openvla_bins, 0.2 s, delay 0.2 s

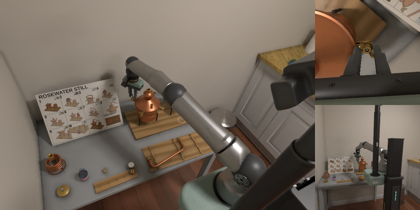R -147 -57 1237, -8 71 70, -92 -32 21, 21. Base. Camera 1038, 9 -71 -70

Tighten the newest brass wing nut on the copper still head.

128 128 128 128 128 127 122 128 128 128
